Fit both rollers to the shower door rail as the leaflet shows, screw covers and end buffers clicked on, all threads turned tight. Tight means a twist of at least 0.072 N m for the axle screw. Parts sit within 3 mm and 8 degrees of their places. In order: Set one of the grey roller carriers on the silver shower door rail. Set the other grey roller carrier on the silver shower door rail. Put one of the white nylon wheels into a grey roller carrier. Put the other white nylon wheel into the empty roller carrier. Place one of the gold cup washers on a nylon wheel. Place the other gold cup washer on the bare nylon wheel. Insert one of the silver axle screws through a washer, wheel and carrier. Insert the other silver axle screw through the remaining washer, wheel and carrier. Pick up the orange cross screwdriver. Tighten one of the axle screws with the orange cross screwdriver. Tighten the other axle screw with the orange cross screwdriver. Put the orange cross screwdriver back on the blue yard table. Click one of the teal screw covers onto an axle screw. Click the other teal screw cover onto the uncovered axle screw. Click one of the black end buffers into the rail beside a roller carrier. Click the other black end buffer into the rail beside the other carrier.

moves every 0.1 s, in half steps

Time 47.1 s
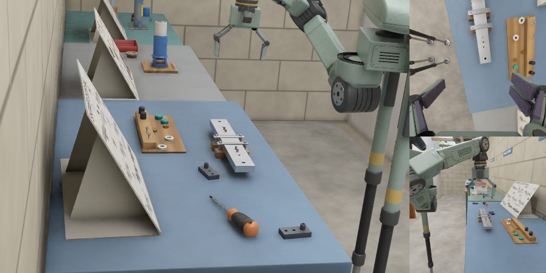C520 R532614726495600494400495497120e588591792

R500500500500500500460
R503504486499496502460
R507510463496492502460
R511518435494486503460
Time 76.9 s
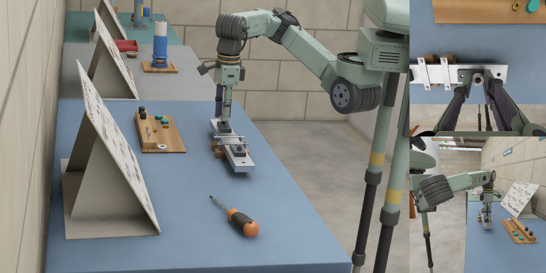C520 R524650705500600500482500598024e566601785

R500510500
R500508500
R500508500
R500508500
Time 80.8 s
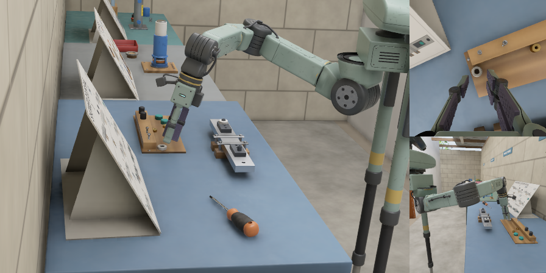C520 R488658677472596491515513598037e544606764

R489506496510494471500
R490506497508496477500
R490506497506498481500
R490508497507498483500
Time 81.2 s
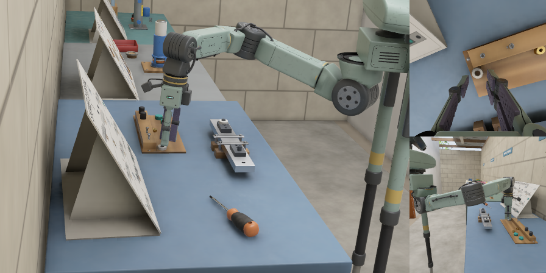C520 R485660676493600497514504599037e539608754

R494510499506498485500
R497512498504498489500
R496516500501498494500
R498518499
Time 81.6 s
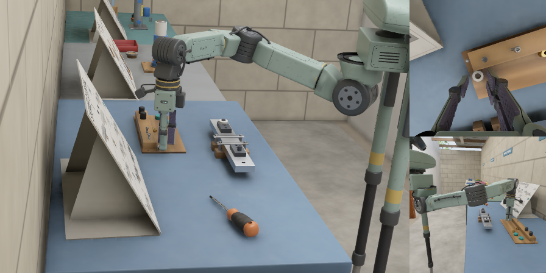C520 R484663676500600500512500599037e536609750

R500514500
hold
hold
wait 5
R499500502500500500463
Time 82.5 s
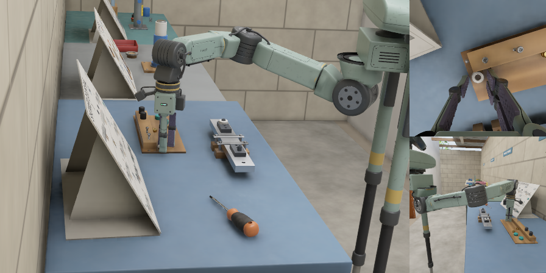C520 R484664676500600499512501599037e536610750

hold
hold
hold
hold
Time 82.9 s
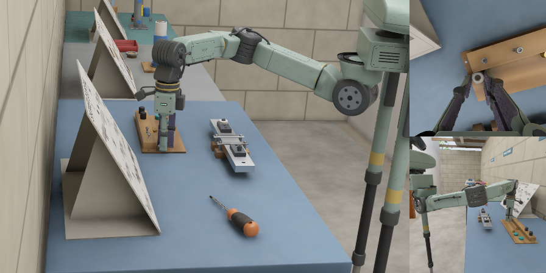C520 R484664676500600499512501599025e536610750

hold
hold
hold
R501496498
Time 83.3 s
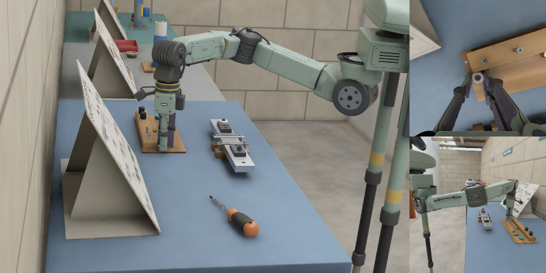C520 R484664676500600499512501599024e536610750

R509478496
R522458490
R554448478
R583450462
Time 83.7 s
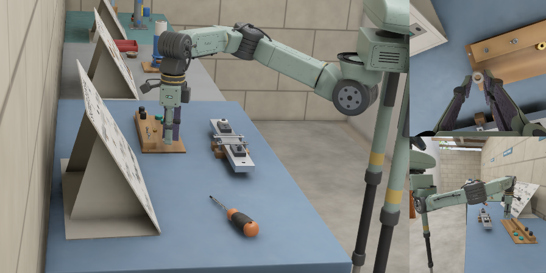C520 R489657674499600499512501599024e537606750

R606458454
R614466450501500498500
R610472452
R605478454
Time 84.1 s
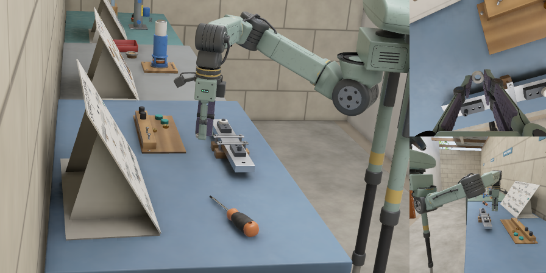C520 R512649664499600500512500599024e540599750

R594484459e499484481
R579490466e496492482
R562496471e490506481
R551500476e484520479
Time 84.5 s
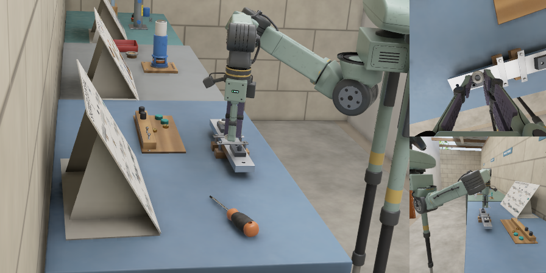C520 R530646657499600500512500599024e539596746

R537508484e486522485
R521514491e491514492
R510510494
hold
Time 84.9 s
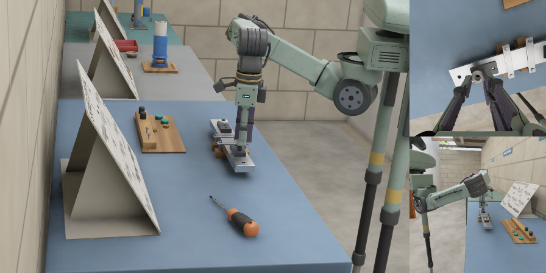C520 R535648654500600500512500599024e537599744

hold
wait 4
R499502502
R499504502
R499506502
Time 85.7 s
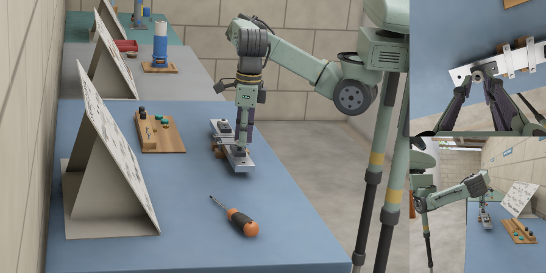C520 R535649654500600500512500599024e537600744

R499508502
R500510500
R500510500
R500508500
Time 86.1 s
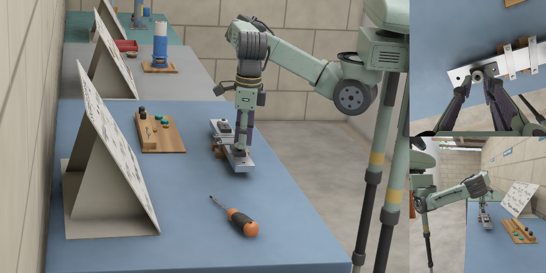C520 R535651654500600500512500599024e537600744

R500508500
R500510500
R498510499
R500506500
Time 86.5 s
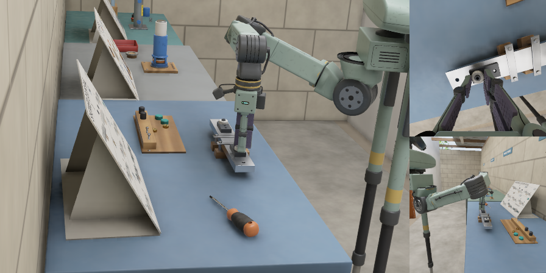C520 R535653654500600500512500599024e537601744

R500502500
hold
hold
R500502500500500500510
hold
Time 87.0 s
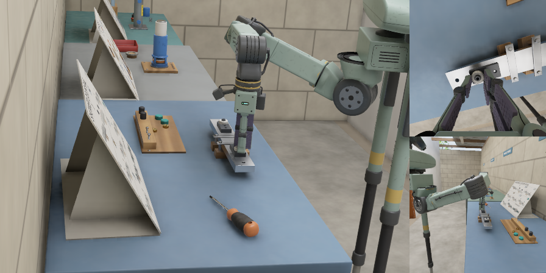C520 R535653654500600500512500599024e537601744

hold
R500500500
hold
hold
R500490500
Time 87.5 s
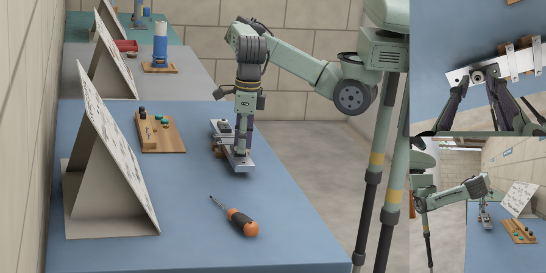C520 R535653654500600500512500599034e537601744

R499472502
R490462513501508503500
R477464533500522509500
R460476558498536515500
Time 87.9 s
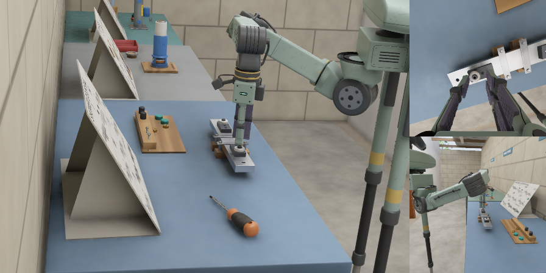C520 R532646657497600500519501598034e539597747

R446486582496548523500e543486578
R436496597494556527493e545506587
R431504601491562527500e552510591
R430508603487562527500e560508589
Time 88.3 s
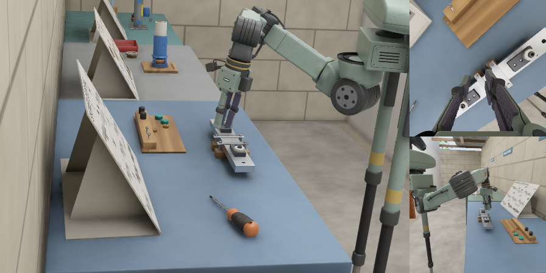C520 R519645677479598500555512583027e549597765

R432512604484560528500e565510585
R434514600481558529500e564518578
R436514597480556528500e562524570
R441514588479550525500
